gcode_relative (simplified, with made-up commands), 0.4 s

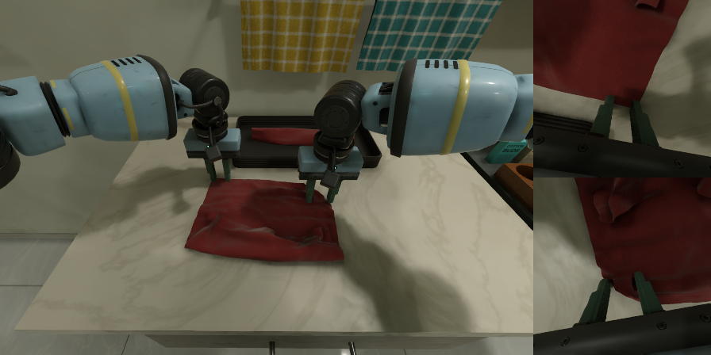R 554 -117 819, -1 0 -100, 1 100 0, 36. L 625 113 813, -1 0 -100, 0 100 0, 24. Base. Head 0 45. Camera 227 0 1203, 71 0 -71, 0 -100 0

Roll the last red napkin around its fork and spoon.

T1 G91 G1 X0.7 Y-0.1 Z0.0 A0.0 B0.0 C0.0 S31.2
T2 G91 G1 X0.0 Y0.0 Z0.0 A0.0 B0.0 C0.0 S26.0
